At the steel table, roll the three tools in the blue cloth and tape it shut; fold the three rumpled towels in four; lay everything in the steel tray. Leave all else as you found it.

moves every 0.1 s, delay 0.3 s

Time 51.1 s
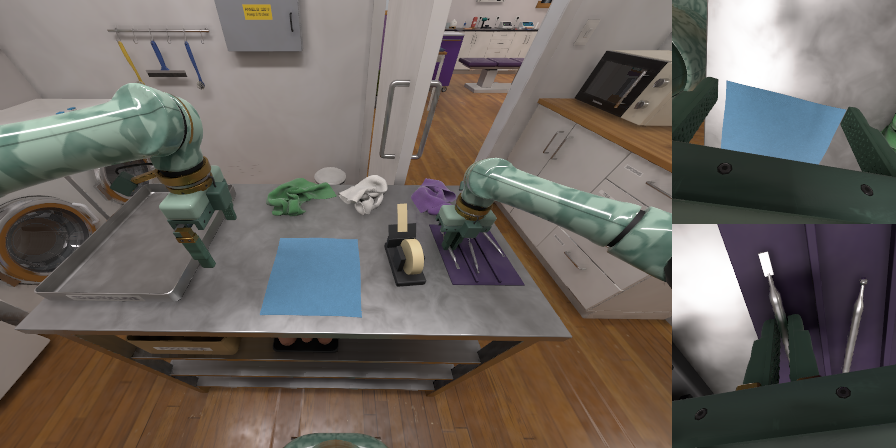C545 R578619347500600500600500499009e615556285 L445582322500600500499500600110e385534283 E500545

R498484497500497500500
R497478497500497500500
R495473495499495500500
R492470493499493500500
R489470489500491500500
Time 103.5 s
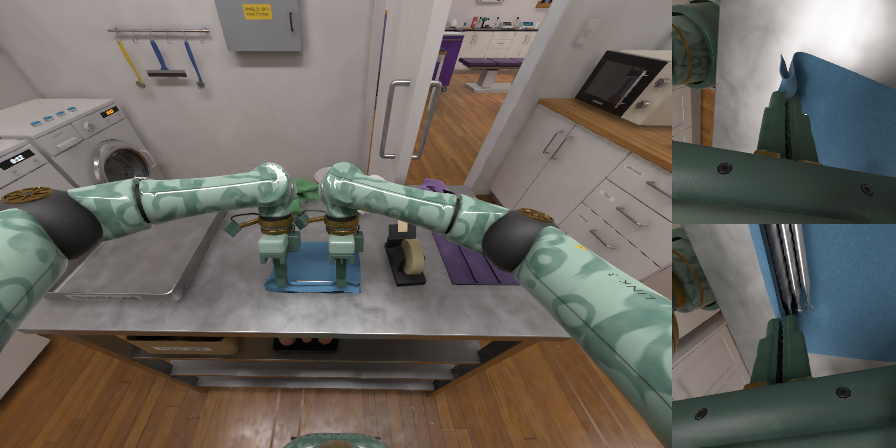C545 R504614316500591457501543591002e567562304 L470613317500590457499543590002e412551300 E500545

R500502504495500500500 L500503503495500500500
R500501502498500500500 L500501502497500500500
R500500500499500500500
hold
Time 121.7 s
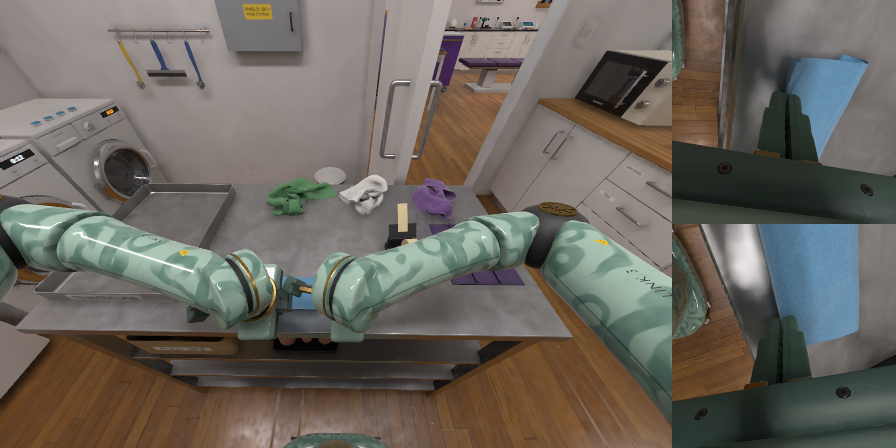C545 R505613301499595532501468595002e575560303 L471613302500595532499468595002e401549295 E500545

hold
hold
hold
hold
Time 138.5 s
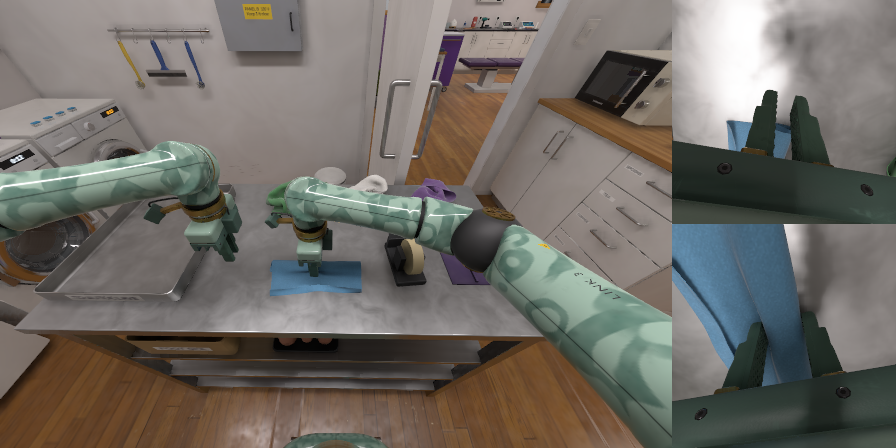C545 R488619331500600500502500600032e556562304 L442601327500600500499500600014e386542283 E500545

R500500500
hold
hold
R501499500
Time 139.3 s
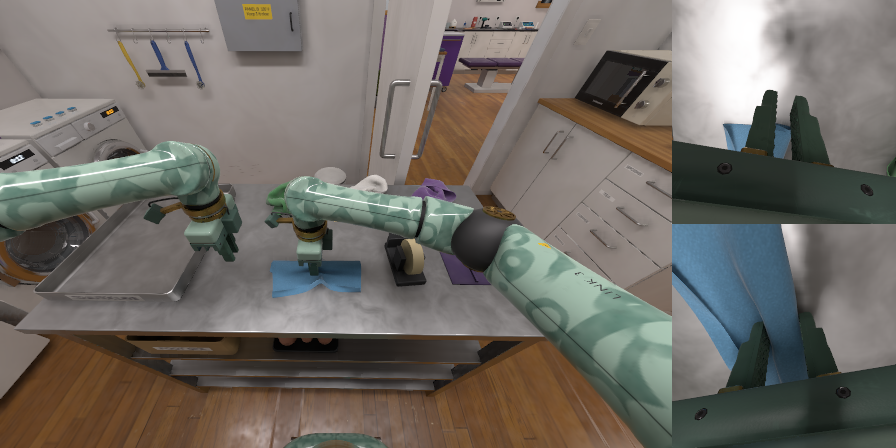C545 R489619331500600500502500600028e556562304 L442601327500600500499500600014e386542283 E500545

R500490500500500501497
R500488501
R501487502500501500497
R501487504
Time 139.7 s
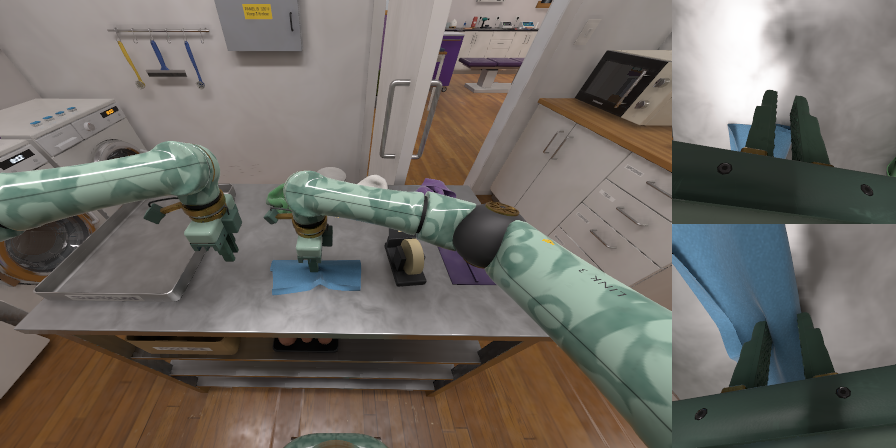C545 R488616331500600500502500600022e556560304 L442601327500600500499500600014e386542283 E500545

R500487505500500500497
hold
R500498500500500500497
hold
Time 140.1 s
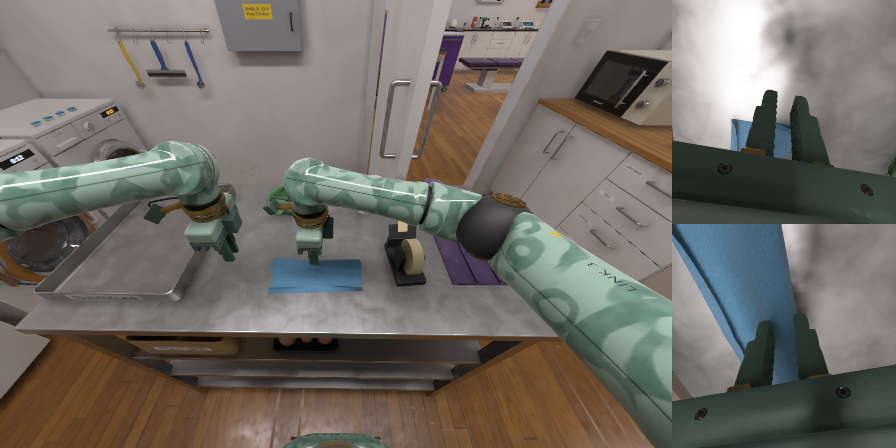C545 R489610333500600500503500600016e556557305 L442601327500600500499500600014e386542283 E500545

R500499499500500500497
hold
R500500500500500500497
R500500500
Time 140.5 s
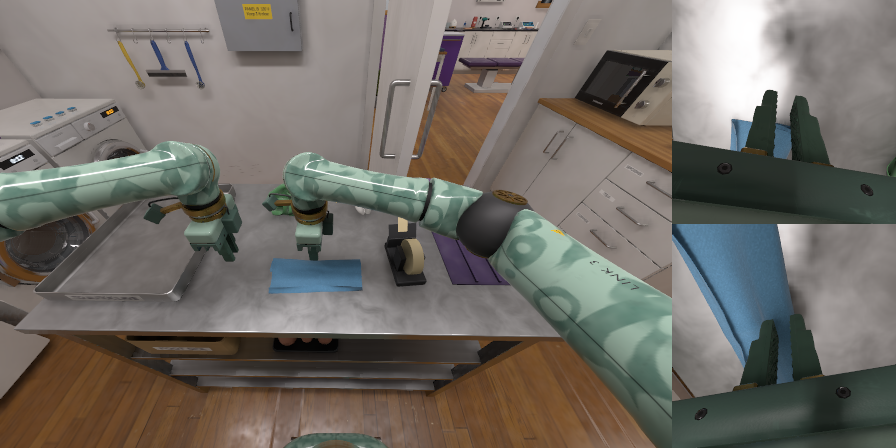C545 R489609333500600500503500600009e556555305 L442601327500600500499500600014e386542283 E500545

R501499499500500500495
R503499499 L504500500
R507499498500500500509 L509502500500500500503
R512499496 L515504500
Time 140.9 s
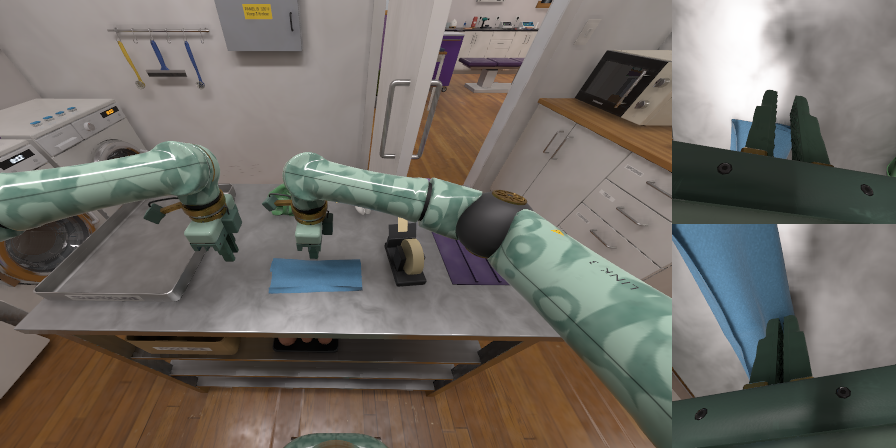C545 R489609333500600500503500600000e556555305 L442601327500600500499500600014e386542283 E500545

R517499495500499500509 L520505499
R522499495 L525507499
R524501494 L528509500
R525504493 L528511500
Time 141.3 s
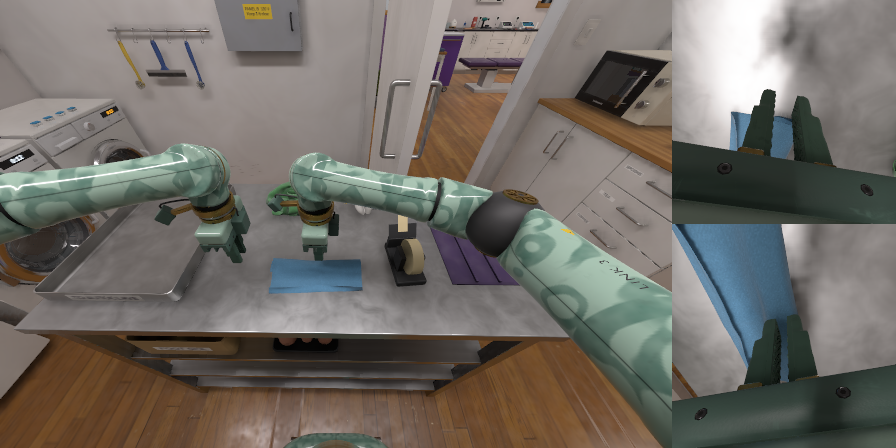C545 R493609332499600500503500600017e560555306 L447602327500600500499500600017e388542286 E500545

R524506492499499499500 L527513499
R522507493 L524513499
R518507494 L519511499
R513505495 L513508499
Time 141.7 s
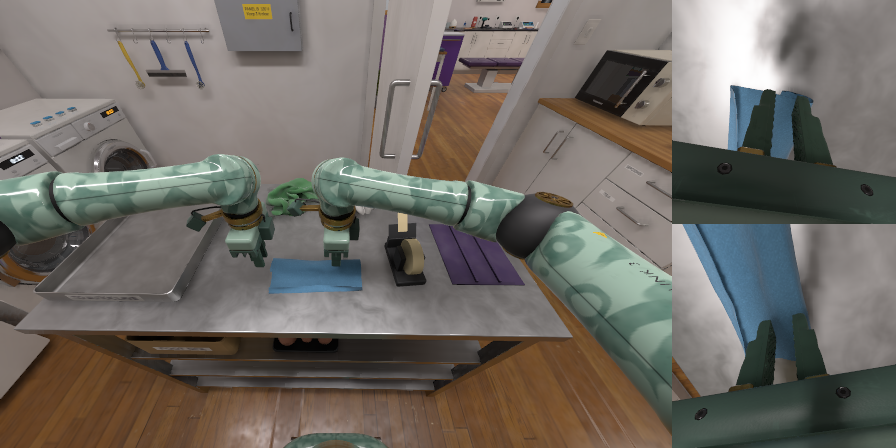C545 R503610330499600500502500600017e570556305 L459607328500600500499500600017e396544292 E500545

R508503497 L508505499
hold
R500500499500499500500
hold
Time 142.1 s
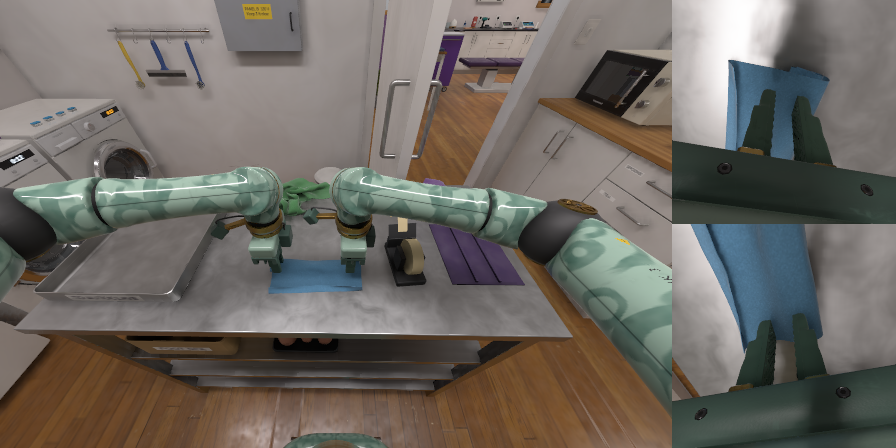C545 R510613328500600500501500600017e578558303 L467612328500600500499500600017e403547296 E500545

hold
R501501500502501500500 L500501500501500500500
R501503501503501500500 L500503501503500500500
R501505501505500500500 L499505502506500499500
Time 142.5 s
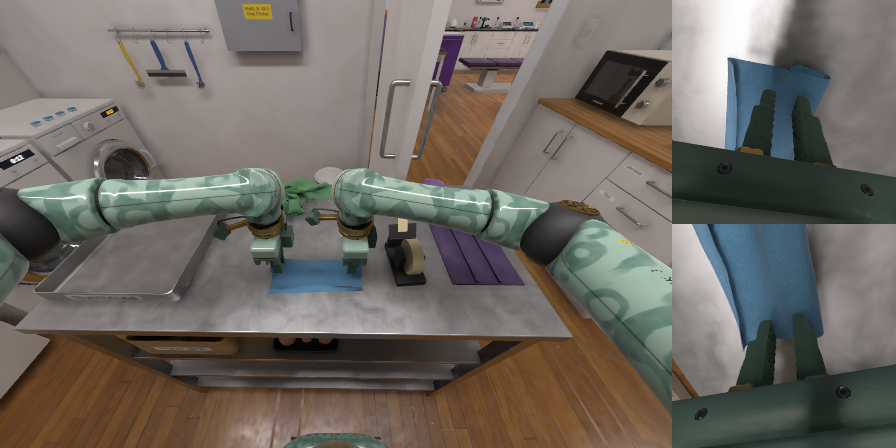C545 R510613328500600500500500600017e579558303 L467612328500600500499500600017e403548296 E500545

R501506502507500500500 L499506503507500499500
R501507502507500500500 L499507503506500500500
R501507501505500500500 L499507502505500500500
R501506501 L500506501
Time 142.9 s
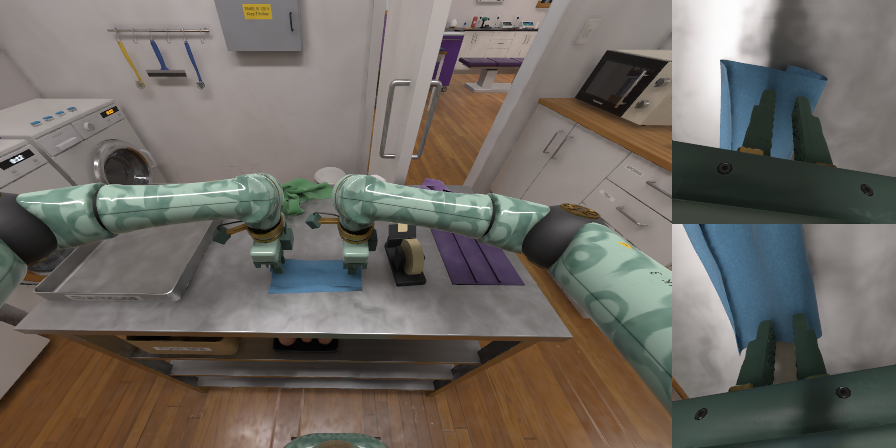C545 R511615328500600506501494600017e580559303 L467614328500600506499494600017e402549296 E500545

R500504500501500500500 L500505500
R500503499 L500503500
R500502499 L500501500
hold
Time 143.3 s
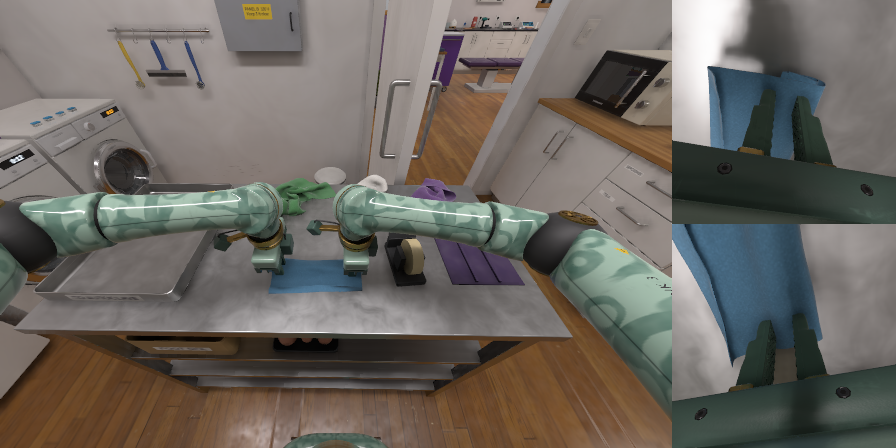C545 R511618329500599512501488599017e581562302 L467617330500599512499488599017e401551295 E500545

R500500500
hold
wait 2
R500500499 L500501500
R500502500 L500502500
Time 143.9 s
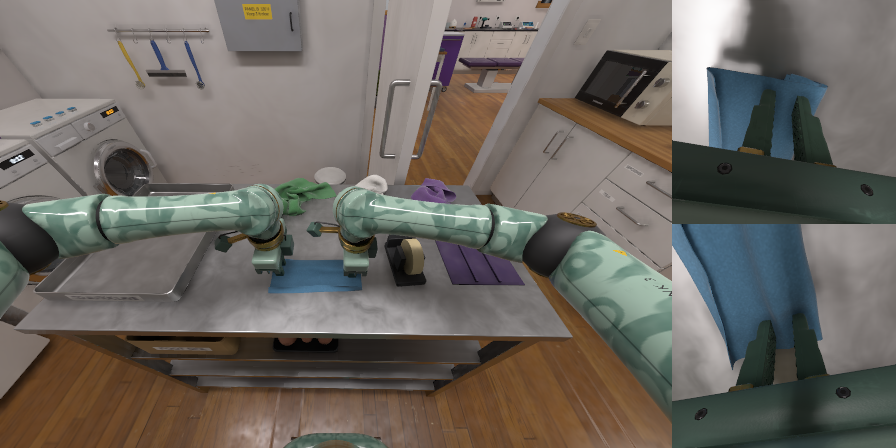C545 R511619329500599512501488599017e581562302 L467617330500599512499488599017e401552295 E500545

L500502499
R500503500 L500503499
hold
L500502500
R500502500
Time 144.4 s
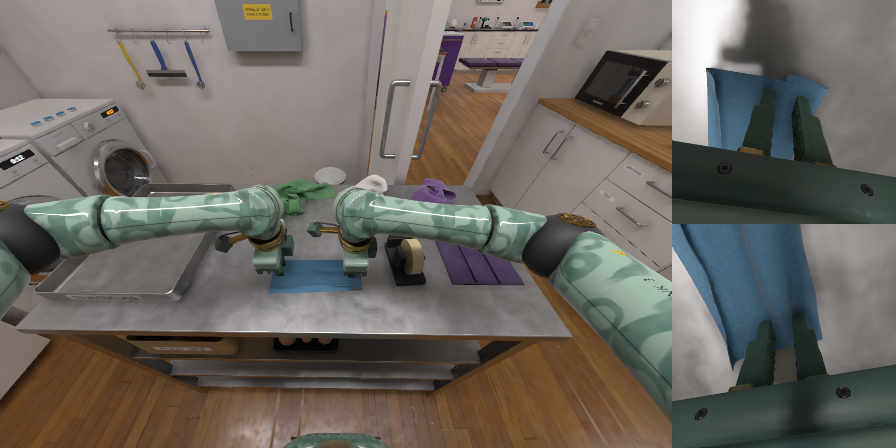C545 R511619329500599512501488599017e581563302 L467618330500599512499488599017e401552295 E500545

hold
hold
R501502500500500500497 L500503500501499500497
L500502500
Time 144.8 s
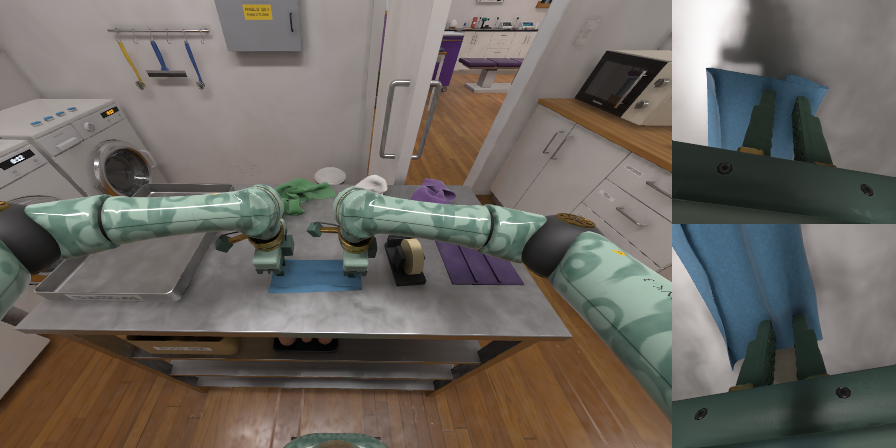C545 R511619329500599512501488599017e581563302 L467618330500599512499488599017e402552295 E500545

R500502500 L499502499500500500500
R500502500
R500502500500500500497 L500502500500500500497
L500503500
R500502500500500500497 L500502500500500500497
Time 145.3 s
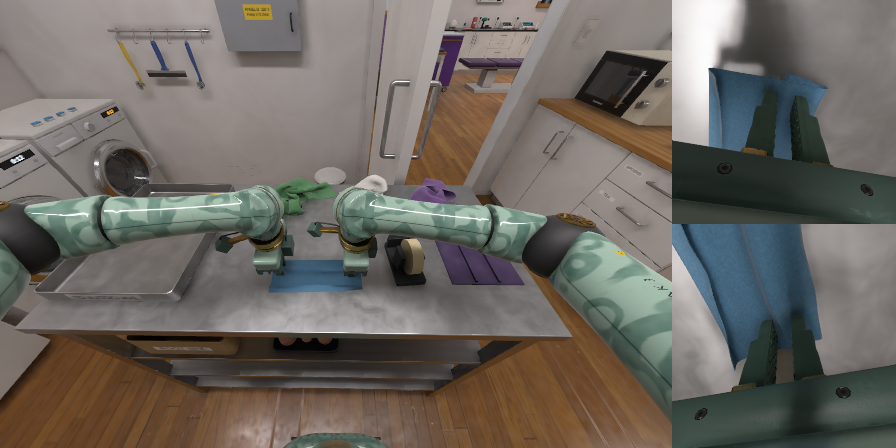C545 R511619329500599512501488599014e581563302 L467618330500599512499488599014e401552295 E500545

hold
R501502500500500500497
hold
L499503500500500500497
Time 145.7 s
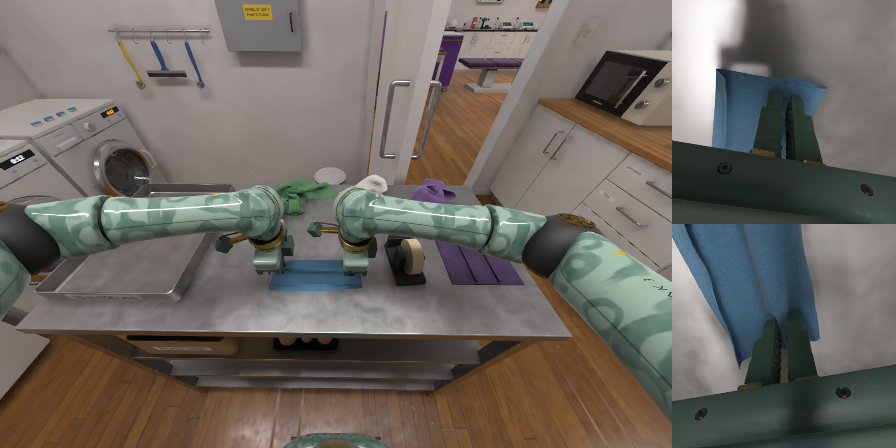C545 R511619329500599512501488599008e581563302 L467618330500599512499488599006e401552295 E500545

R500503500
L499502499
R501502500
L499503500
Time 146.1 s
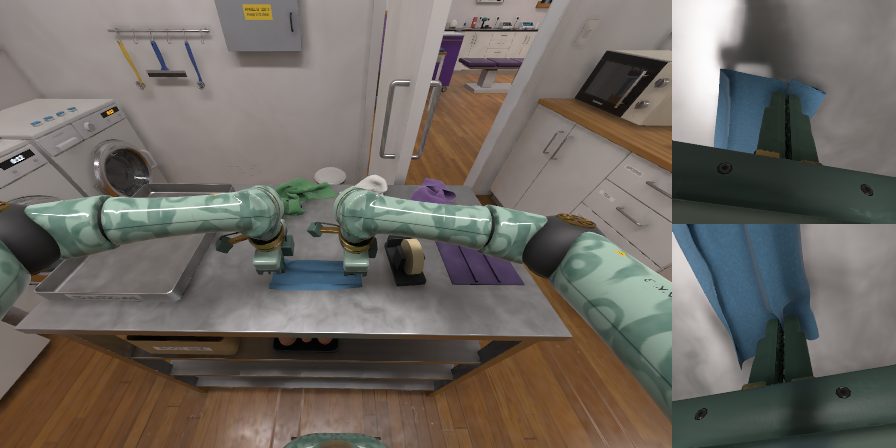C545 R511619329500599512501488599004e581563302 L467618330501599513499487599002e401552295 E500545

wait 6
R501503500 L499502500
hold
hold
R501502500 L499503500
hold
hold
hold
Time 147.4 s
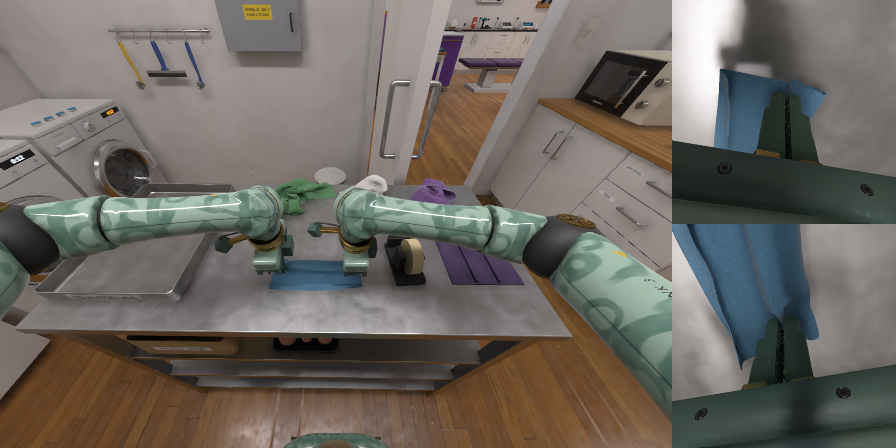C545 R511619329500599512501488599004e581563302 L467618330501599513499487599002e401552295 E500545

hold
R501503500
L499502499
hold
R501502500 L499503500
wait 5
R501503500
hold
hold
R501502500
hold
hold
hold
R501503500
hold
hold
R501502500
hold
hold
hold
R501503500 L499502500
hold
hold
R501502500 L500503500
hold
L499503499
hold
hold
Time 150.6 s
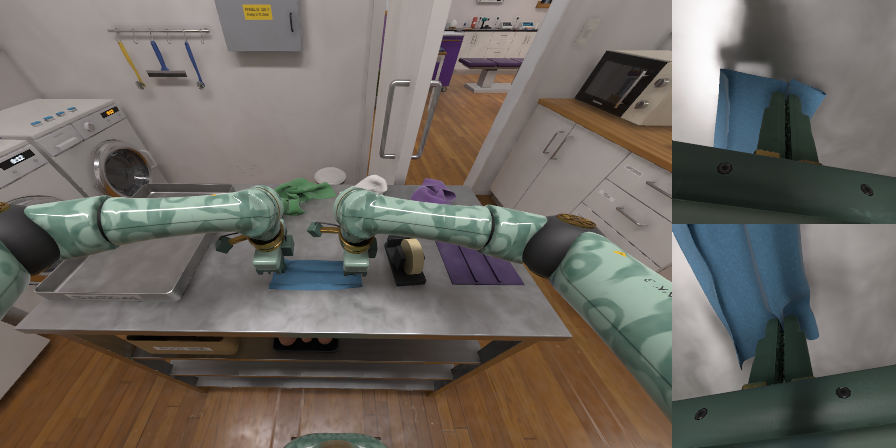C545 R511619329500599512501488599004e581563302 L467618330501599513499487599002e401552295 E500545

R501503500
hold
R501502500
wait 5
L499502500
R501501500 L499501500499500501500
R500499500499500500500 L499499500498500501500
R500498500498500500500 L500497500497500500500
R500496501497500499500 L500495500497500500500
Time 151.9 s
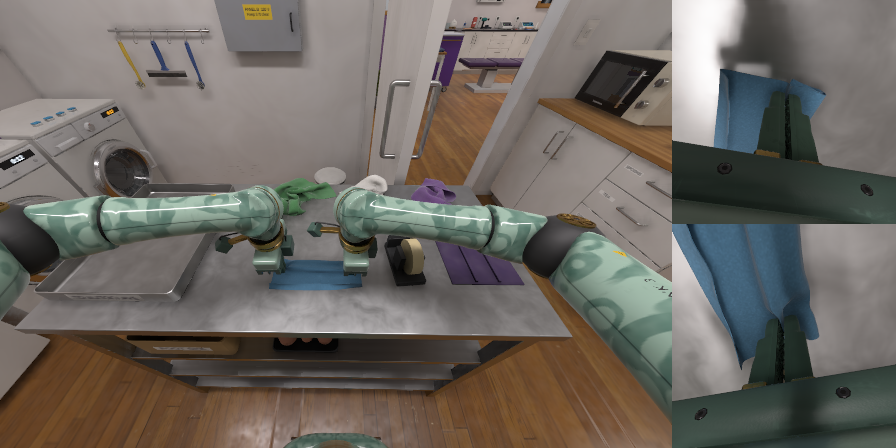C545 R511619329500599512501488599004e581563302 L467618330501599513499487599002e401552295 E500545

R500494501497500499500 L500494500497500501500
R500494500497500500500 L500495500497500501500
R500495500 L500495500
R500496500499500500500 L500496500498500500500
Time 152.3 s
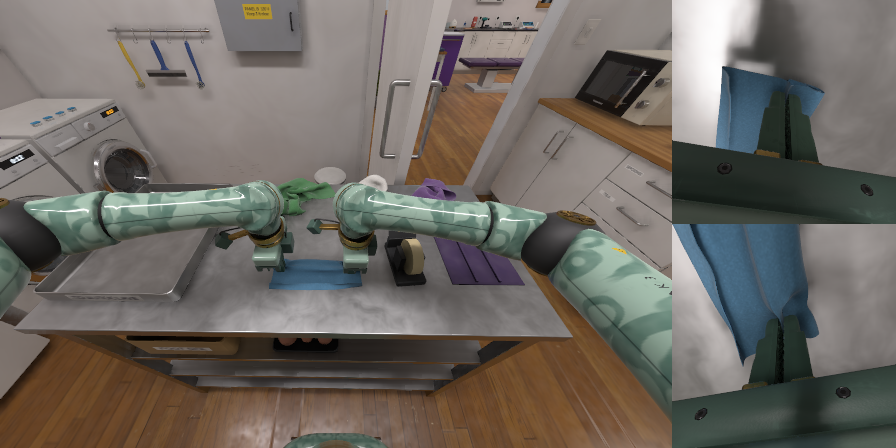C545 R511618329500600509501491600003e580562302 L467616330500600508499492600002e402551295 E500545

R500497500499500500500
hold
hold
hold
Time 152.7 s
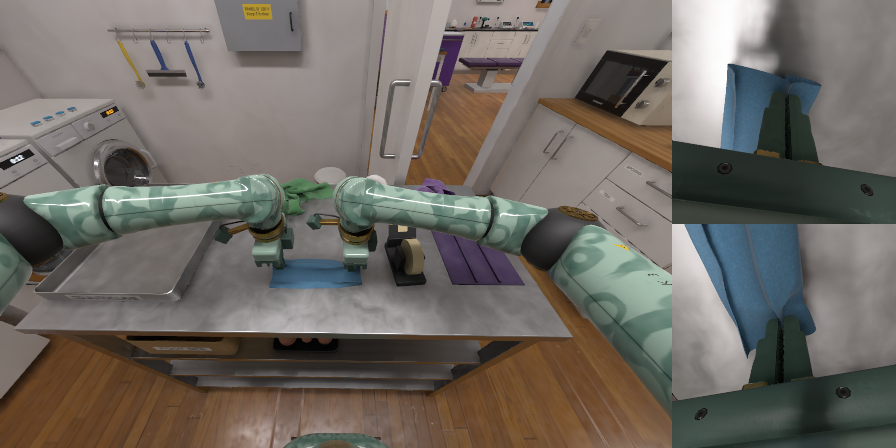C545 R511616329500600506501494600003e580560302 L467615330500600505499495600002e403550296 E500545

R500502499 L500500499
R500504498 L500502499
R500505498 L500504498499500500500
R501505498 L501504498499500500518
R501504499
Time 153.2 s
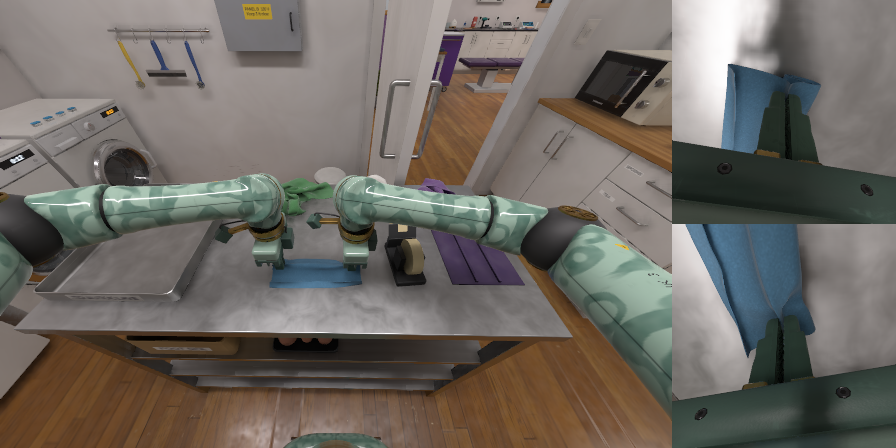C545 R511616330500600506501494600003e580560302 L467615330500600505499495600002e403550296 E500545

R500502499499499500500 L500500499
R500501499 L500497499
L500495500
L500494501
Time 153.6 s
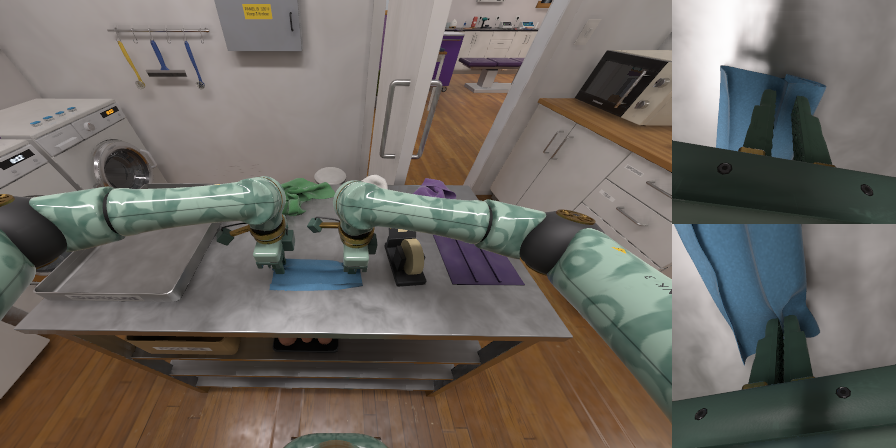C545 R511618329500600506501494600003e580561302 L467616330500600504499496600020e403551296 E500545

L499496502
L499498503
L500500503
hold
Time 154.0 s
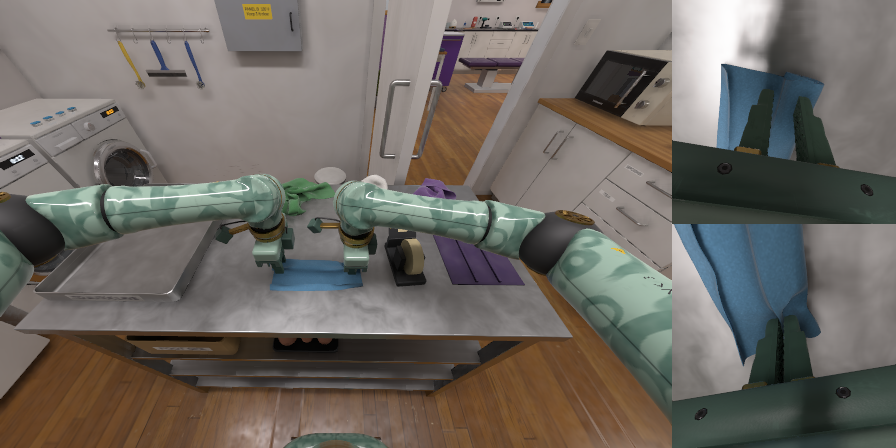C545 R511618329500600505500495600003e580562302 L467615330500600504499496600020e403550296 E500545

L500500500
hold
hold
L500501500499500500500
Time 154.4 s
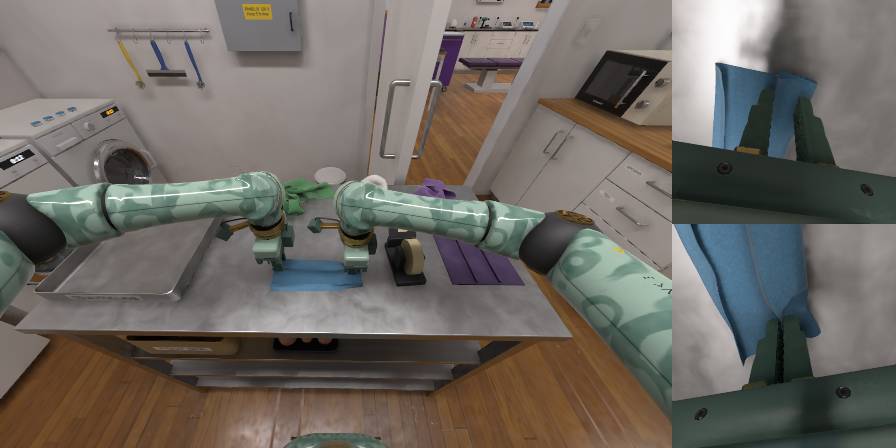C545 R511618329500600505500495600003e580562302 L467614331500600504499496600020e404550296 E500545

L500502499499500500497
L500504499499500500500
L499505499
L499505499499500499500
L500504499
hold
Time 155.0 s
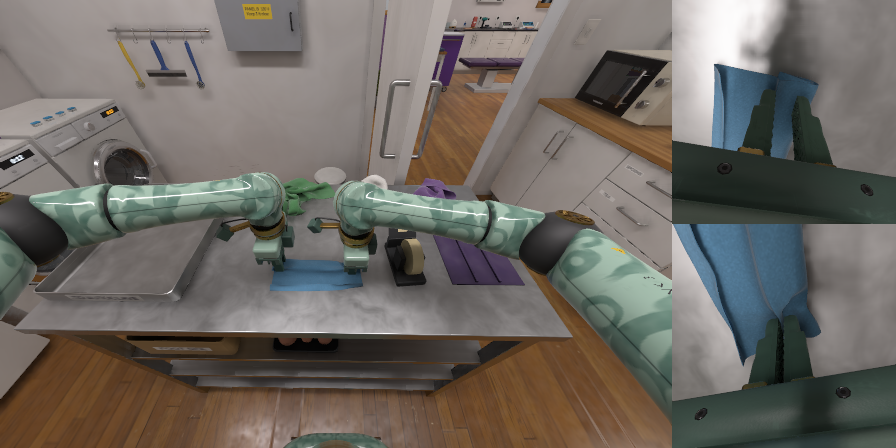C545 R511618329500600505500495600003e580562302 L466616331500600503499497600017e404550296 E500545

hold
hold
hold
L500501499
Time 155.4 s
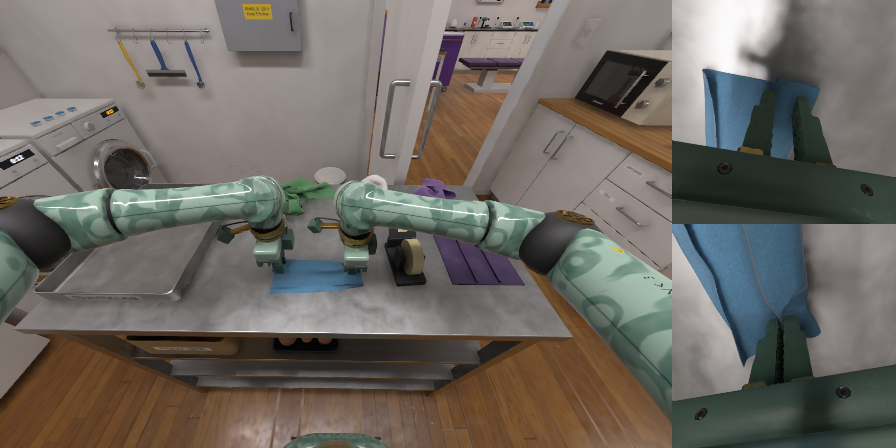C545 R511618329500600505500495600003e580562302 L466617331500600502499498600017e404551296 E500545

L500502499
L500503500
L500503500
hold
hold
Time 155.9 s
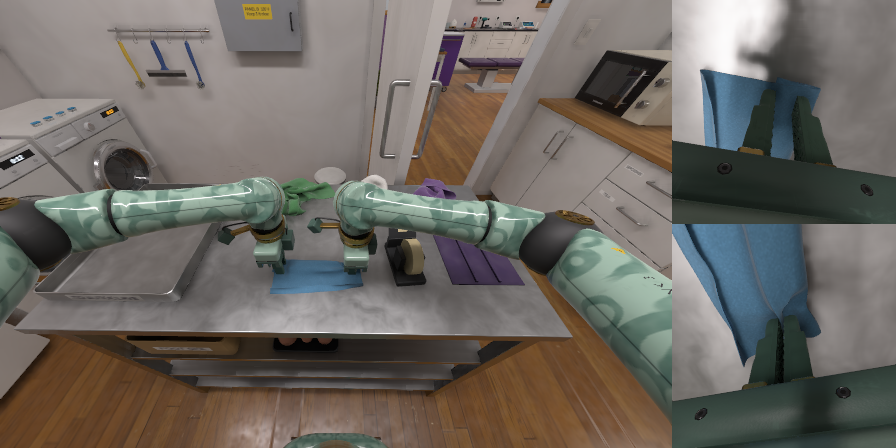C545 R511618329500600505500495600003e580562302 L466618331501600502499498600017e404552296 E500545

hold
L500503499
hold
hold
L500503500499500500496
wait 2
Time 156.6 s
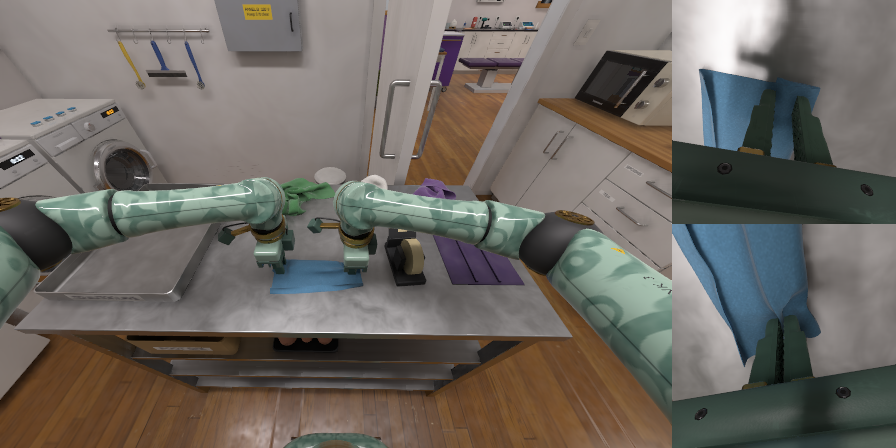C545 R511618329500600505500495600003e580562302 L466618331500600502499498600017e404552296 E500545

L499503499
L499502499500500500496
hold
L500503499500500500497
hold
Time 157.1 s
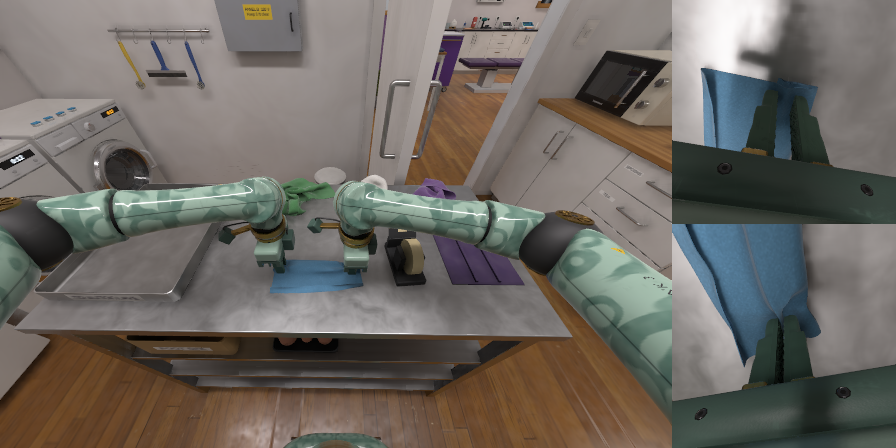C545 R511618329500600505500495600003e580562302 L466618331500600501499499600013e404552296 E500545

hold
hold
hold
hold
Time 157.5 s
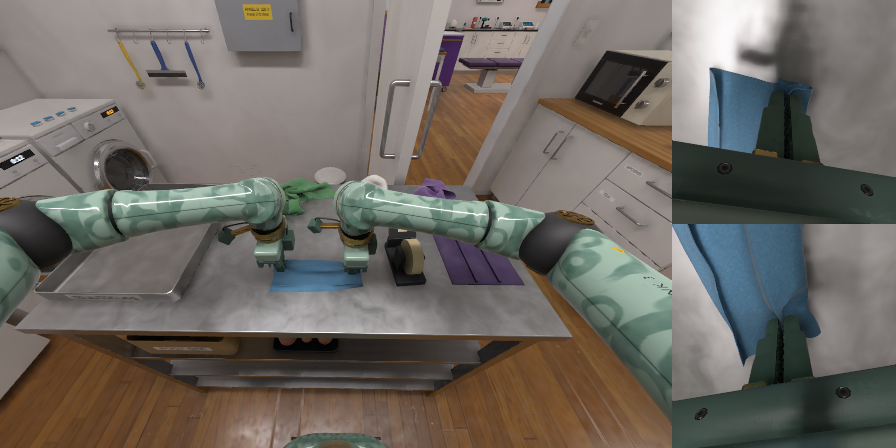C545 R511618329500600505500495600003e580562302 L466618331500600502499498600003e404552296 E500545

L500502500
hold
L499503500500500500495
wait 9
L500501500
L500500499500500501510
L500498499500501501506
R500500500 L500496500500501500516
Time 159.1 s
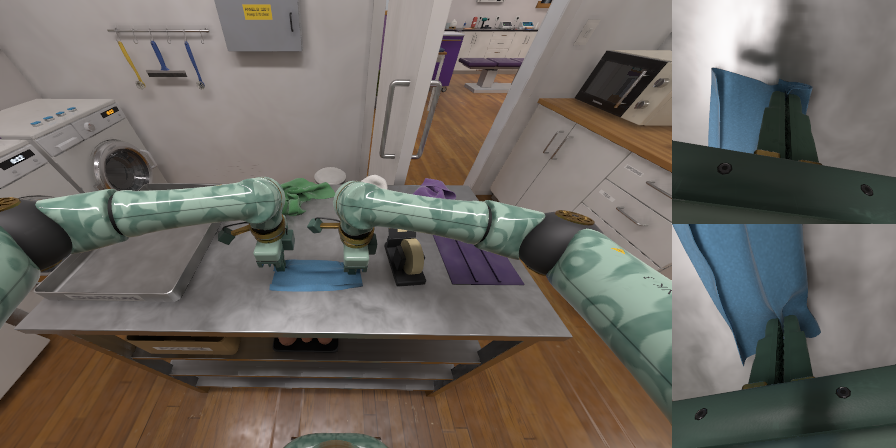C545 R511618329500600505500495600003e580562302 L466618331500600502499498600002e404552296 E500545

L500494501500500500500
L500493501500500500520
L500493503
L500494504499500500512
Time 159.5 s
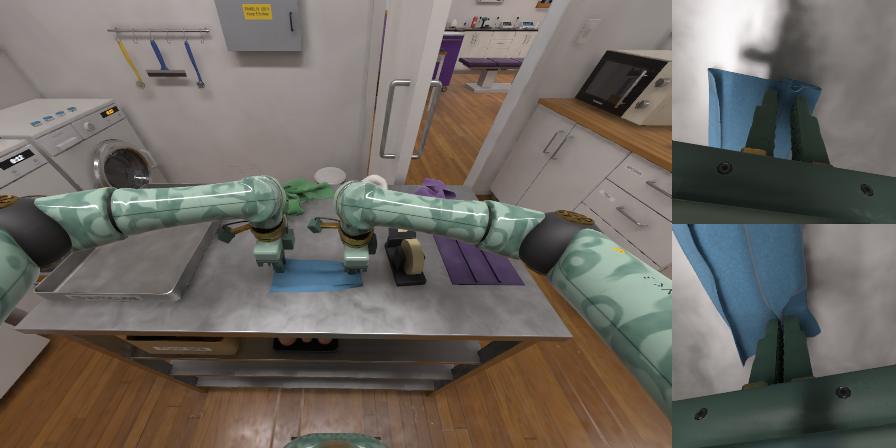C545 R511618329500600505500495600003e580562302 L466617331500600502500498600021e404551296 E500545

L500496504
L500499504
hold
hold
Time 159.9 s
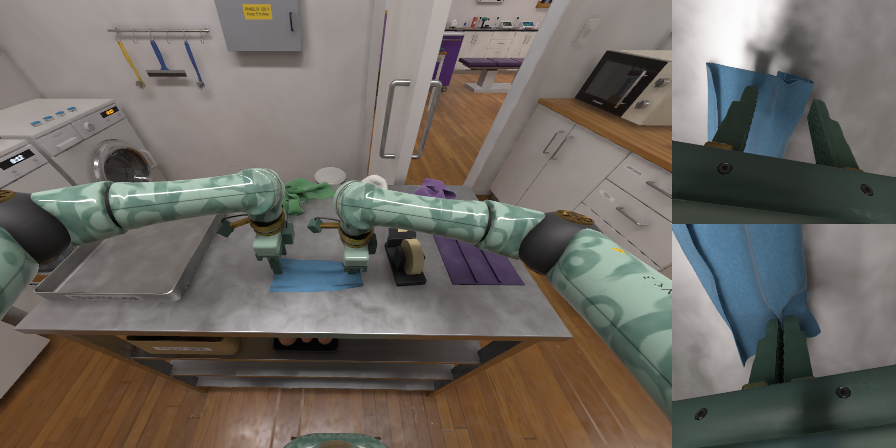C545 R511618329500600505500495600003e580562302 L466614332500600501500499600046e404550297 E500545

hold
L500501500
L500503500500499500497
L500506500
L500507500
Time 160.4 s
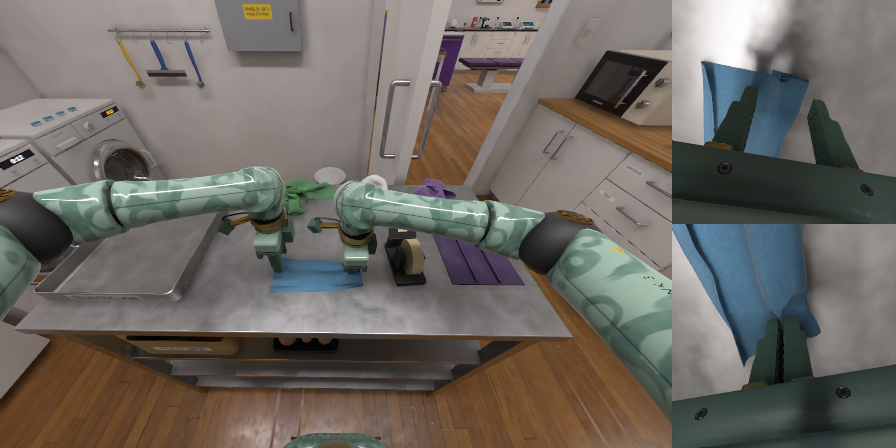C545 R511618329500600505500495600003e580562302 L466614333500600501500499600046e405549297 E500545

L501506499
L501504499
L500502500
hold
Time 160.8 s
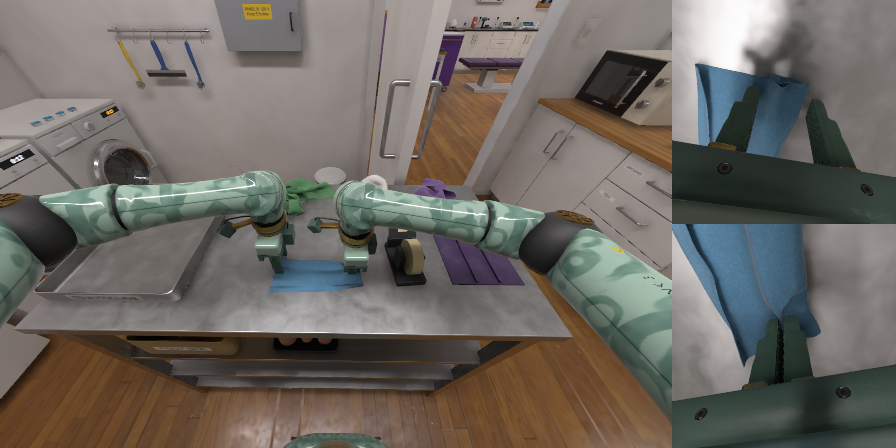C545 R511618329500600505500495600003e580562302 L466617333500600501499499600043e405551297 E500545

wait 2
L500501499
hold
L500502500
L500502500
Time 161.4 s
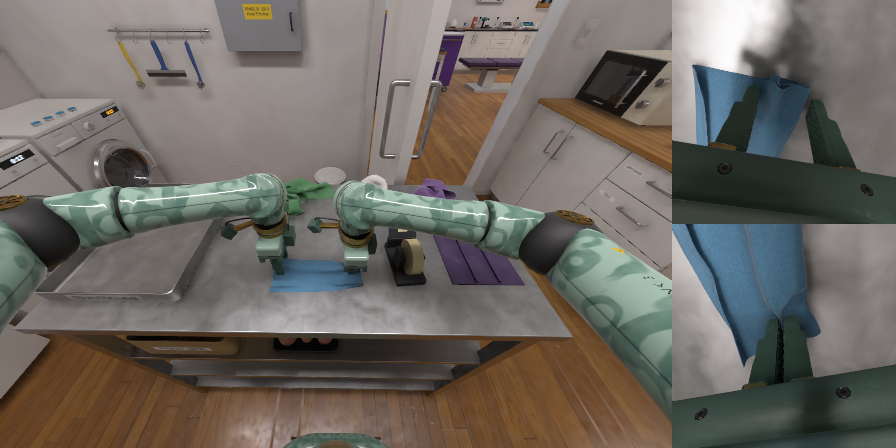C545 R511618329500600505500495600003e580562302 L466618333500600501499499600043e405552297 E500545

L500503499
hold
hold
L500502500500500500493
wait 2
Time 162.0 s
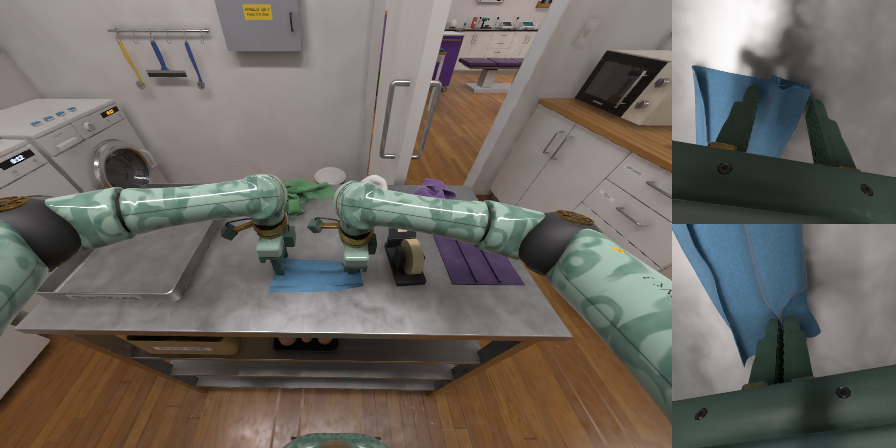C545 R511618329500600505500495600003e580562302 L466618334500600501499499600043e406552297 E500545

hold
L499501500501500500495
hold
L500502500
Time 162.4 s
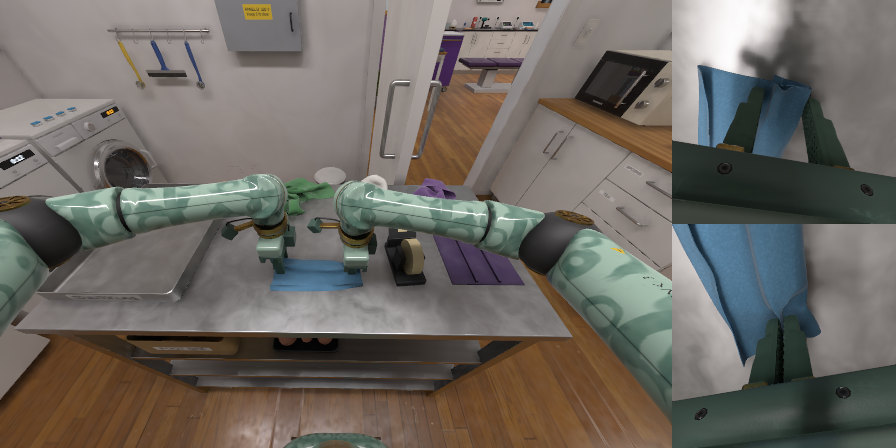C545 R511618329500600505500495600003e580562302 L467618334500600500499500600036e406552297 E500545

hold
L500502499500500500495
hold
hold
hold
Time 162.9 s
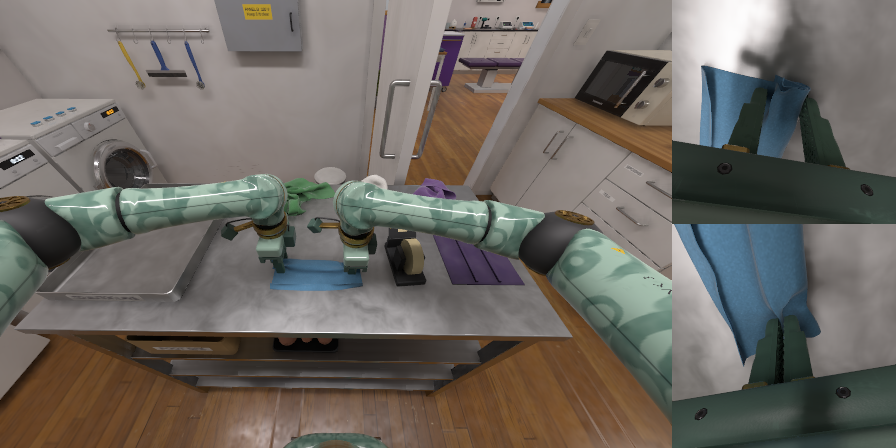C545 R511618329500600505500495600003e580562302 L466618334500600501499499600031e406552297 E500545

L500501500500500500494
hold
L500502500
hold
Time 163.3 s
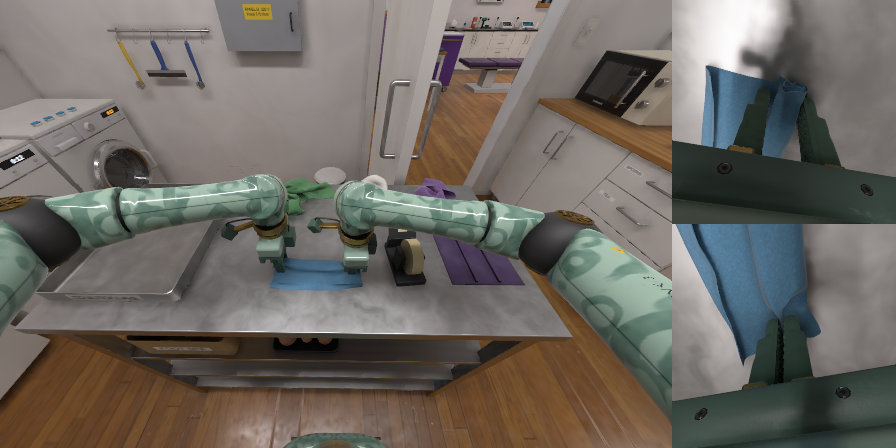C545 R511618329500600505500495600003e580562302 L467618333500600501499499600020e406552297 E500545

L499502500500500500495
hold
hold
hold
L500502500501500500495
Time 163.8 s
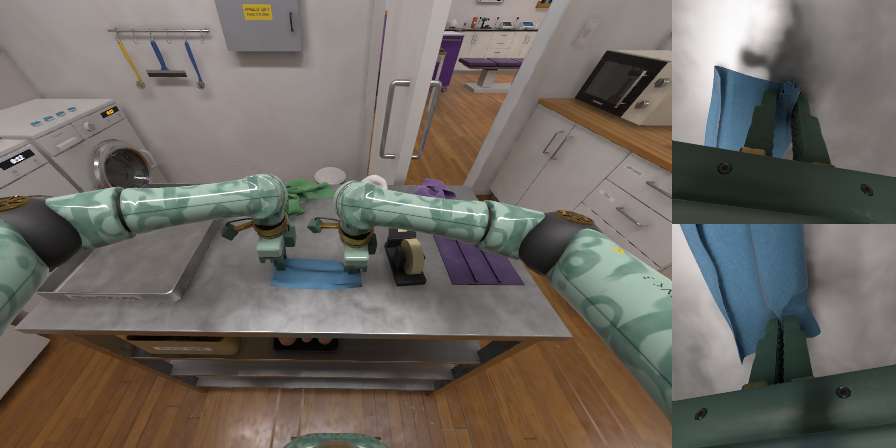C545 R511618329500600505500495600003e580562302 L467618333500600500499500600015e406552297 E500545

hold
hold
hold
L499502499500500500497
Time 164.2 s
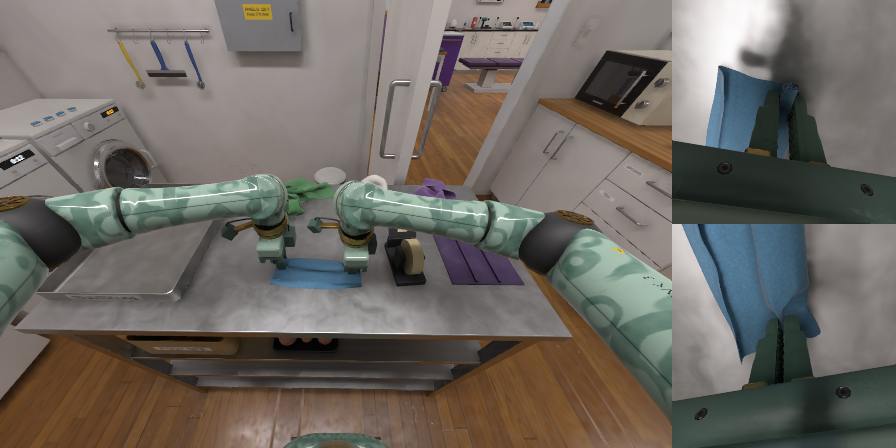C545 R511618329500600505500495600003e580562302 L467618334500600501499499600010e406552297 E500545

hold
hold
hold
hold
hold
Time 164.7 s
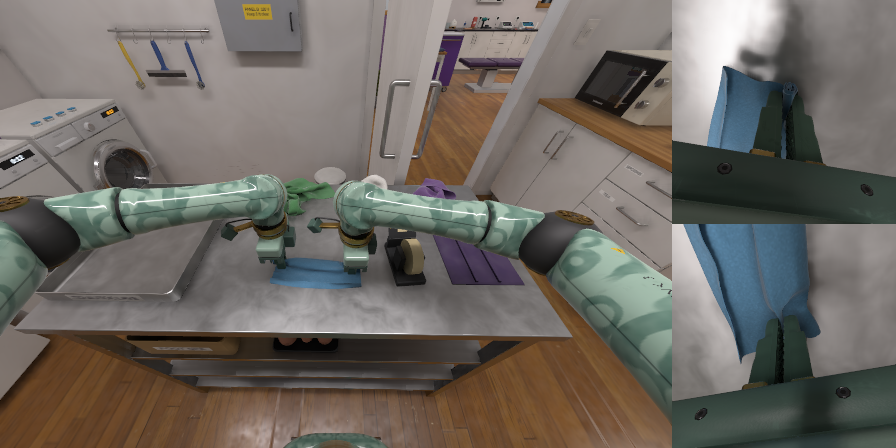C545 R511618329500600505500495600003e580562302 L466618333500600501499499600006e405552297 E500545

hold
hold
hold
hold
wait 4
